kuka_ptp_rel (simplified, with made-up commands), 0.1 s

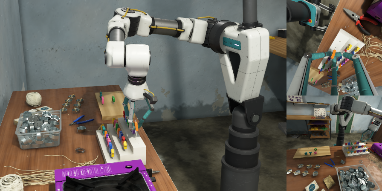R joints 108 7 -104 82 -80 99 -101, 492 24 123, -7 -34 -94, 99 -11 -3, 4, tips 0 -14 199, 4 3 199, -5 3 199. Torso joints 259. Base. Camera 894 1190 647, -33 -89 -31, -94 35 0

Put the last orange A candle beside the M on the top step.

PTP_REL {A1 -0.06, A2 0.00, A3 -0.02, A4 0.06, A5 -0.05, A6 -0.05, A7 0.08}
GRIP(1.4)
